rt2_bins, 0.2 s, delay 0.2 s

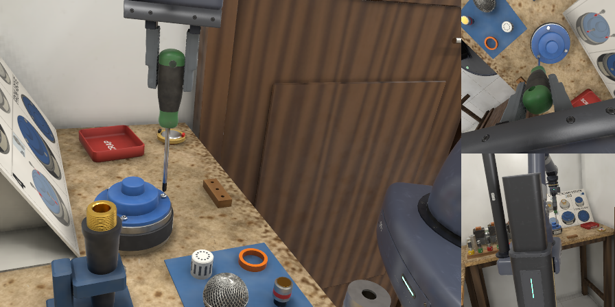R 478 -61 226, 0 0 -100, 100 6 0, 33. Camera 401 496 392, -1 -91 -42, -99 -3 11

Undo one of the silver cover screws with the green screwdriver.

0 130 128 127 128 128 41 201
